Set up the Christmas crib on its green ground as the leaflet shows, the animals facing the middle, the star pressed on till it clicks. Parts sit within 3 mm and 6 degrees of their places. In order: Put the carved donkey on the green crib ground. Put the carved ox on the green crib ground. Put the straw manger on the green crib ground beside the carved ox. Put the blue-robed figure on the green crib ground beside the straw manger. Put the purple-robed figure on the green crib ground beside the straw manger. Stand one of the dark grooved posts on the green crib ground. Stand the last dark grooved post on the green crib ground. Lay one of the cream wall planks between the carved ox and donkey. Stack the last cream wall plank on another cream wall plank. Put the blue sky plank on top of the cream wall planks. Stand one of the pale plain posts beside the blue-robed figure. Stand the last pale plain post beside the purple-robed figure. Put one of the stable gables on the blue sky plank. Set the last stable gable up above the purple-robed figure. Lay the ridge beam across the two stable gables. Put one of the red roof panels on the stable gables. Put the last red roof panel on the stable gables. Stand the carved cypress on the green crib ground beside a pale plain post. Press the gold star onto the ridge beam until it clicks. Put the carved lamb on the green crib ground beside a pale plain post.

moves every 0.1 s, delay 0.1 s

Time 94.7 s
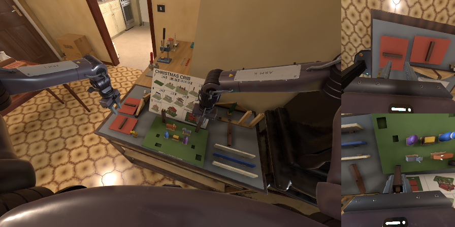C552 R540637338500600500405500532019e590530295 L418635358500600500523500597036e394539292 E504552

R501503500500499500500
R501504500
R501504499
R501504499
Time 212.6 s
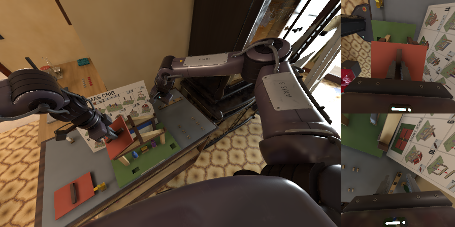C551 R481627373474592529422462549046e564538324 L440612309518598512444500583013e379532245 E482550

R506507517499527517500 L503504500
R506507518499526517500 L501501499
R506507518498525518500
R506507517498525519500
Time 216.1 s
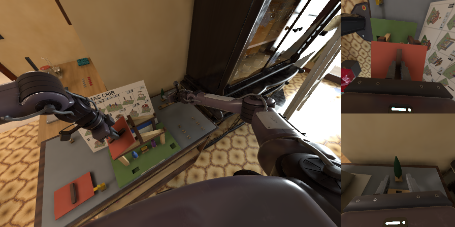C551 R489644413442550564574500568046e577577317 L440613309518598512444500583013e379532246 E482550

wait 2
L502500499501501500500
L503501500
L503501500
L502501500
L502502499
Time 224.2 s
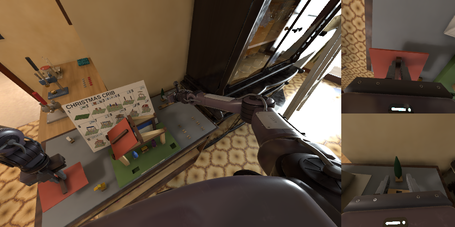C551 R489644413442550564574500568046e577577317 L378641274494598483570516570013e371546219 E482550

L522458523505483507500e507466524
L531456523507481504500e509465520
L535456523507480502500e510467519
L537457523507480500500e512470520
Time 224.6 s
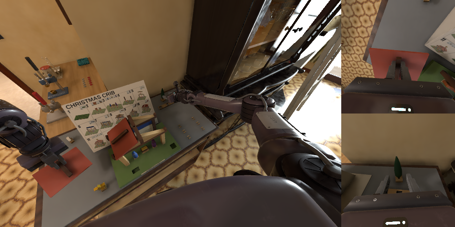C551 R489644413442550564574500568046e577577317 L388623285488599489546515587013e374531227 E482550

L539459523506481500500e516466521
L540462524506481500500e523460523
L543467524505480501500e527461526
L546472524504480501500e530466531
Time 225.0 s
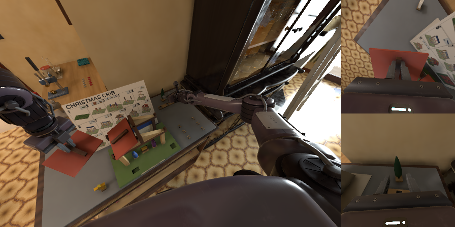C551 R489644413442550564574500568046e578577317 L405605296490599495518506598013e383515236 E482550

L549479524503481502500e534472536
L550485524502482503500e540476539
L552489524502482503500e543484540
L553491525502481503500e548485538
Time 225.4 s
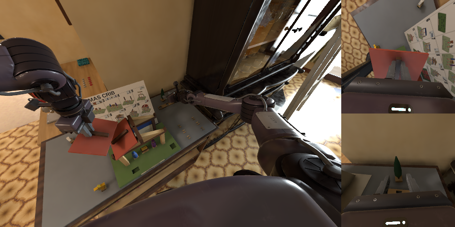C551 R489644413442550564574500568046e577577317 L426597307486599496489503599013e400504252 E482550

L553494524501482503500e551490537
L552497523501483503500e553496534
L550504522501484503500e552502531
L547510521501486502500e548511531
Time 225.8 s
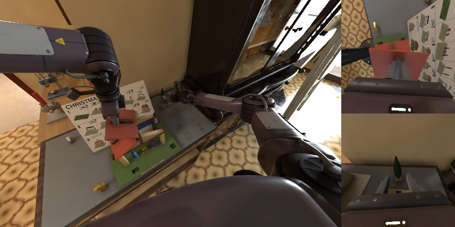C551 R489644412442550564574500568046e577577317 L449595319482598493462500593013e423501267 E482550

L541517518500489501500e541519529
L533521515500492500500e535522525
L524522510500494500500
L516520506500495500500
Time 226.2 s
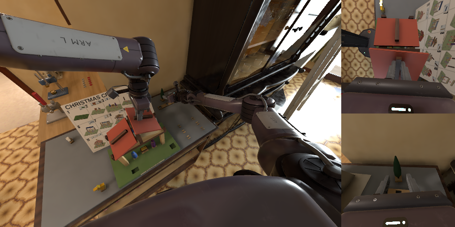C551 R489644412442550564574500568046e577577317 L466603327482598489448500585013e437509277 E482550

L506515501500497500500
L499510497
L498505497
L498501498
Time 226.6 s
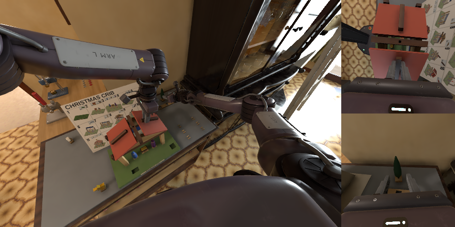C551 R489644412442550564574500568046e577577317 L469610328482598488445500583013e439512279 E482550

hold
hold
hold
hold
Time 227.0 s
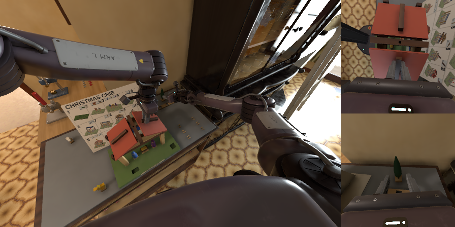C551 R489644412442550564574500568046e577577317 L469610328482598488445500583013e439513280 E482550

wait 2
L499499498
L498499497
hold
L498499498
hold
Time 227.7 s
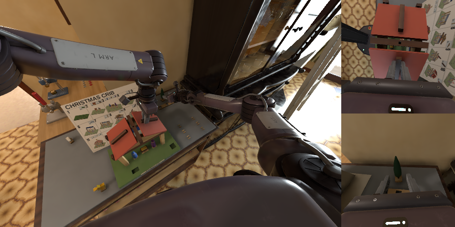C551 R489644412442550564574500568046e577577317 L469610328482598488445500583013e438513280 E482550

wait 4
L499500497
L498501496
L497502496
L497503497
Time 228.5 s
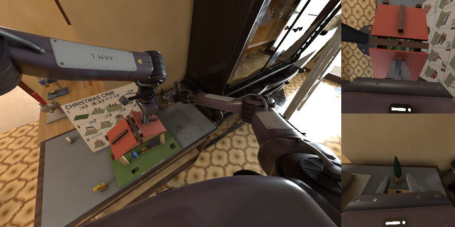C551 R489644412442550564574500568046e577577317 L468611327482598488445500583013e437513280 E482550

L497503497
L498503497
L498503498
L498503497
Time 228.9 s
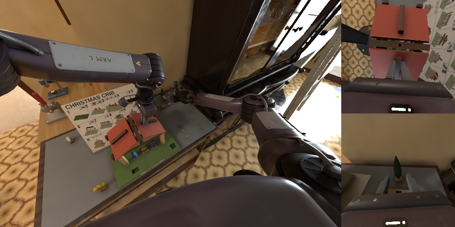C551 R489644412442550564574500568046e577577317 L468612327482598488445500583013e436514280 E482550

L498502497
hold
hold
R496503502 L500500499
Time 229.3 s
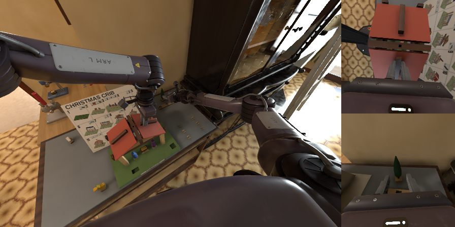C551 R489644412442550564574500568046e577577317 L467613326482598488445500583013e436514280 E482550

R491507507
R486510511 L500500499
R484511514
R485510512
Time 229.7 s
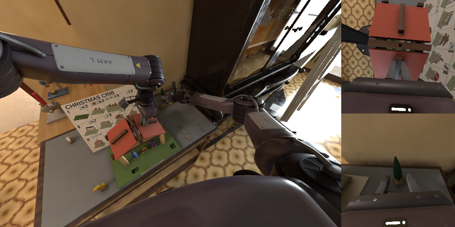C551 R484649418441550564574500568046e566580318 L467613327482598488445500583013e436514280 E482550

R489507510
R493505507
R495503503
hold
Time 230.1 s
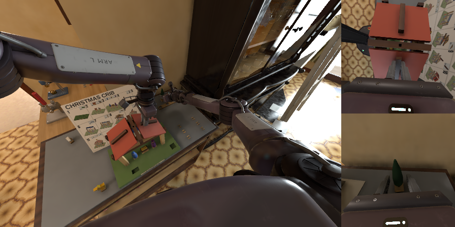C551 R480652422441550564574500568046e557583319 L468613327482598488445500583013e437514280 E482550

R499499499
R500499499500500500460 L499500498500500500514
R500498498500500500460 L499500498500499500509
R500498497500500500460
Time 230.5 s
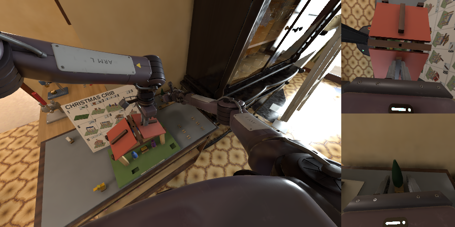C551 R480652422441550564574500568046e556583319 L468614327482598488444500583013e436514280 E482550

L499500499500500500500
R499499498501500500461
hold
R500499497500500500500 L499499498
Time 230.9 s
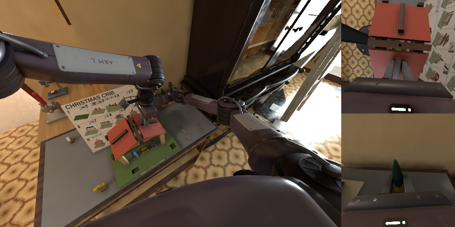C551 R480652422441550564574500568026e556583319 L468614327482598488444500583022e437514280 E482550

hold
hold
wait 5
R500491497 L501492499
R500483496e506489504 L501485499
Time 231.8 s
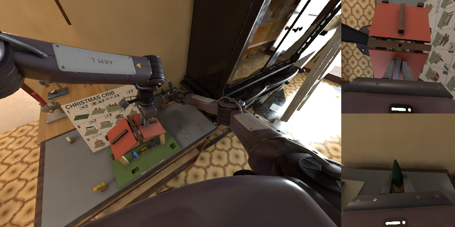C551 R480652422441550564574500568026e557583319 L468613327482598488444500583022e437514280 E482550

R501480488499498499500 L495484497
R503484476499495497500 L486488493500500500538
R506490461498490494500 L471491487
R508494448496484492500 L458493483e469490486
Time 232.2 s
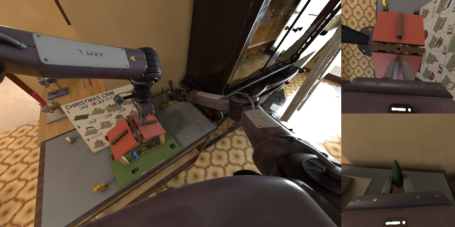C551 R482646412439554558568498573026e570576319 L461607324482598488444500583022e430510276 E482550

R509497439495479490500 L449494480e465489481
R509498435494476490500 L446494478e463490478
R510498435494472492500 L445493478e463492475
R510497435494470494500 L445494478e465495473
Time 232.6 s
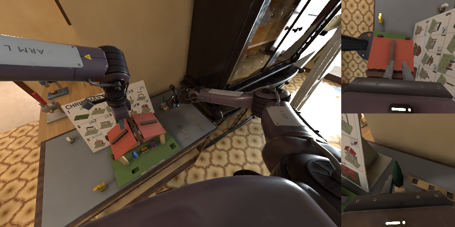C551 R487645385432567530538496593026e586567316 L438605316482598488444500583029e414505266 E482550

R510497434495469497500 L444497481502499500500e465498471
R511496434496468500500 L445500484503498498500e465502470
R511495434496468504500 L448506489505497496500
R511495434496469507500e508492496 L452513496506496495500e462521475
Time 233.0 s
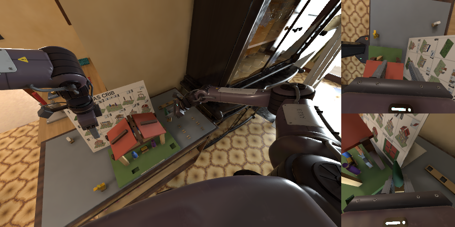C551 R492643356427568493492502600026e593561313 L415605309486599493442498582060e397505251 E482550

R511494435496472509500 L453519502507495495500e460534479
R511494438497475510500 L453525506508494494500e462542479
R511495445498480510500 L452528508509493492500e465548477
R509495452498484509500 L453528509510492491500e472546478
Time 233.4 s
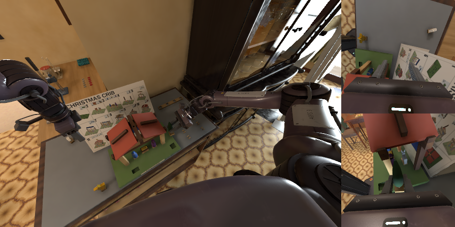C551 R498641330427557463456502590026e599559309 L394615312497600504435495576060e380523240 E482550

R507499461498488507500 L452529509510492491500e479543480
R506504472499493505500 L453529511510493491500e485541484
R504508484499496503500 L453529511510493491500e491533490
R502509494 L453528511509493490500e496522498
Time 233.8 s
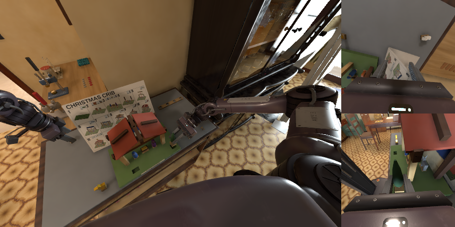C550 R501643317428550453445500584026e601560308 L372629316510598518426495567060e373541232 E482550

R501506499 L454527512509493490500
L456527511508494492500
L461524510506495493500
L467520509505497494500
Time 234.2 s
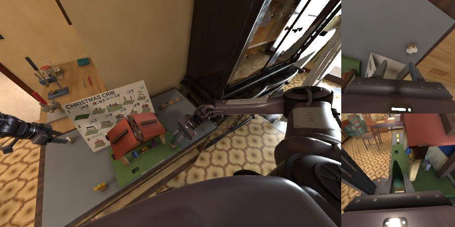C550 R501644317428550452445500583026e600561309 L352642320520593530419499559060e374548237 E482550

L475517509504498496500
L484516508503498498500
L493513506502499499500
L500509504
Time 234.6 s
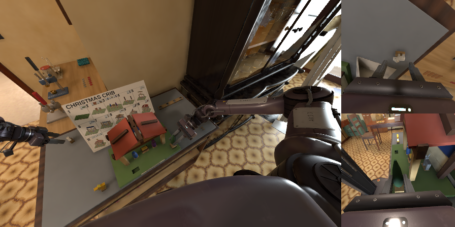C551 R501644317428550452445500583026e600561308 L343649323524591534418500557060e377556246 E482550

hold
hold
hold
hold
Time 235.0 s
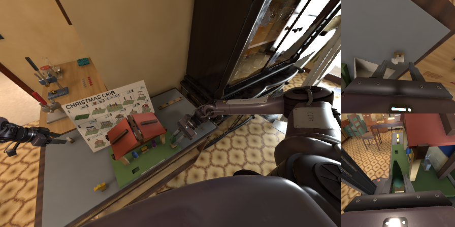C550 R501644317428550452445500583026e600561308 L343650324524591535418500557060e377557247 E482550

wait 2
L502499499
R502499500 L503499499
L504499499
L503498499
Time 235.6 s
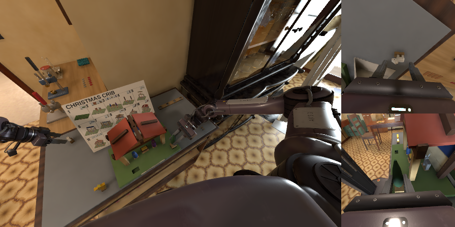C550 R501644317428550452445500583026e600561308 L344651324524591535418500557060e377557246 E482550

hold
hold
L501499499
hold
hold
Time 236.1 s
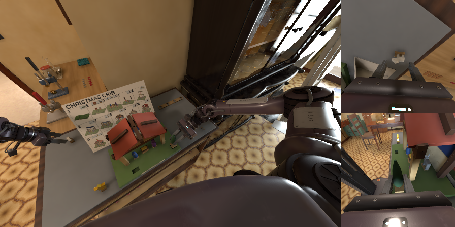C550 R501644317428550452445500583026e600561308 L344650324524591535418500557060e377556246 E482550

hold
R501501499
R501503499
R501504499
R501504499
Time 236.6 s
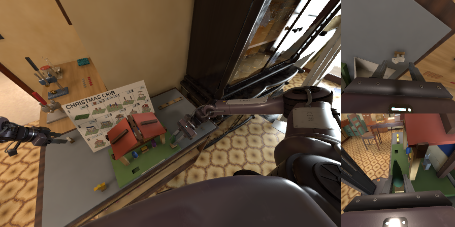C550 R501645317428550452445500583026e600561309 L344650324524591535418500557060e377556246 E482550

R501504499
R501504499
R501504499
R501504500
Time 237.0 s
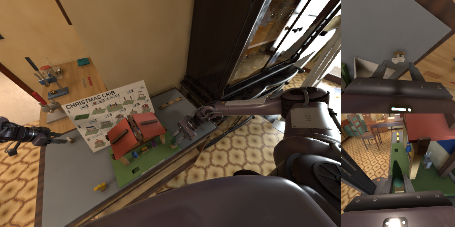C550 R501647317428550452445500583026e599562309 L344651324524591535418500557060e377556246 E482550

R501505500
R501505499
R501503499
hold
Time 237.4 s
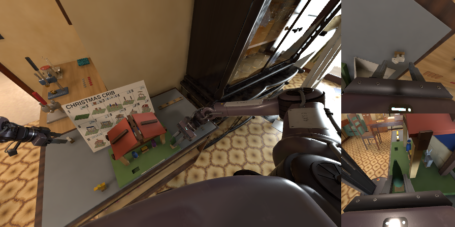C550 R501649318428550452445500583026e598563310 L344650324524591535418500557060e377557247 E482550

hold
R501499499
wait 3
R501500499500500500515
R501500499500500500510
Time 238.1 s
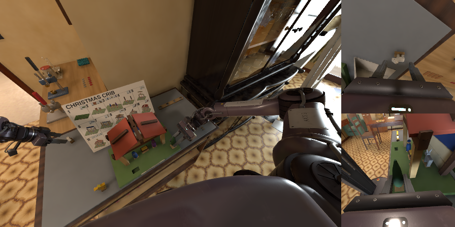C550 R501649317428550452445500583026e599563310 L344650324524591535418500557060e377557247 E482550

hold
hold
hold
hold
R503497501
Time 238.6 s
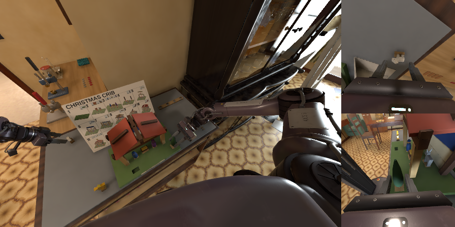C551 R501649317428550452445500583036e599563310 L344651324524591535418500557060e377557246 E482550

R510494505
R516490509
R519487511
R517484509
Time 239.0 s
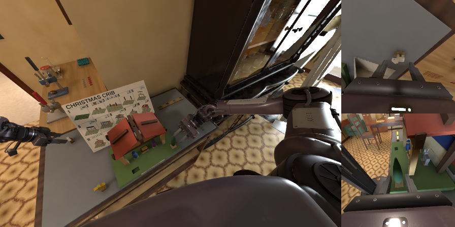C550 R507645321428550452445500583036e601560308 L344650324524591535418500557060e377556246 E482550

R508478503500499499500
R497469497501499498494
R486460490502500497500
R480453485502500497500
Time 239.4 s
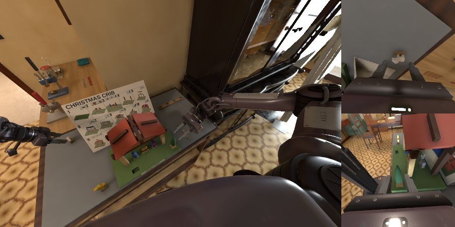C551 R506632320429553453445500583036e605555304 L344650324524591534418500557060e377556246 E482550

R477450483502500496500e503485498
R476451483503500496500e500484501
R477456484503500496500
R476461483502500496500
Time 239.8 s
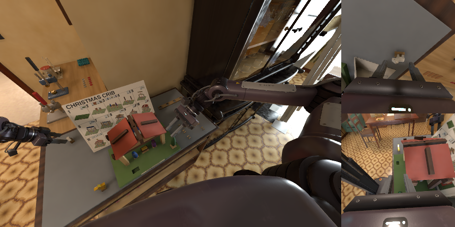C550 R495611314433559456445500583030e607549304 L344650324524591535418500557060e377557247 E482550

R472466481502500496500
R468473479503500496500
R465481477503500496500
R461488475503500495500e465489526
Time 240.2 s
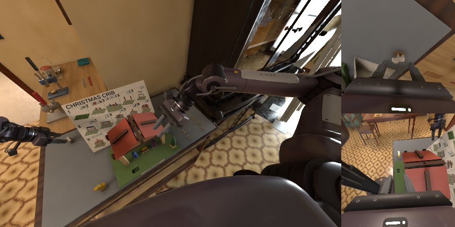C550 R483600306437565458445500584030e602546308 L344650324524591535418500557060e377557247 E482550

R456494472503500495500e454487528
R453498471504500495500e447488528
R453500470504500495500e440490524
R455502472504500495500e439492519
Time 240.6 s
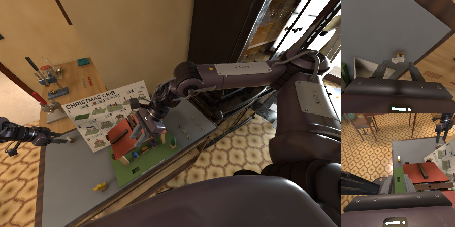C550 R460598292444573462445501583030e576539322 L344651324524591535418500557060e378557246 E482550

R460507475503500496500e443494512
R465515477503501496500e446497507
R470523480503501496500
R473532483503500496500
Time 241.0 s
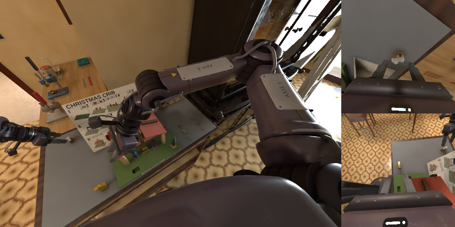C550 R444605281449579466445501584030e551538325 L344650324524591535418500557060e378556246 E482550

R476542485503500496500
R477550486504501496500e454519495
R478552487504501496500e456521492
R480550488503500496500e460523490
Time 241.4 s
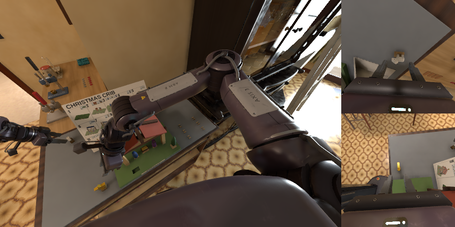C550 R432625275454584470446500584030e531546323 L344650324524591535418500557060e378556246 E482550

R483545489502500497500e465522489
R486539491502500498500
R489531493502500499500
R492524494
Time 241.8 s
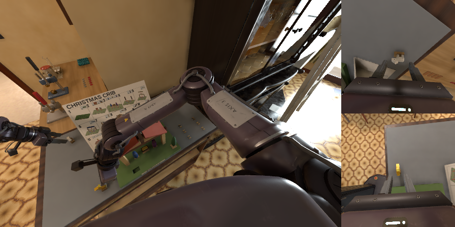C550 R425643270458586472445500584030e519555318 L344651325524591535418500557060e378556246 E482550

R494515496
R497509498
R500504498500500499500
hold
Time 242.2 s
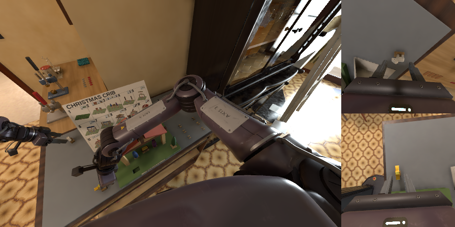C550 R423648269458587473445500584030e515558316 L344651325524591535418500557060e378556246 E482550

hold
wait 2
R497505497
R494512494500500501500
R492517492
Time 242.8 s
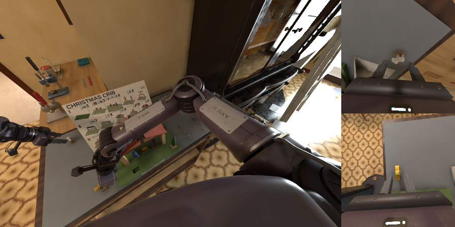C550 R422649269459587473445500584030e514559315 L344651325524591535418500557060e378556246 E482550

R492518493
R494513495
R497508497
R500504498
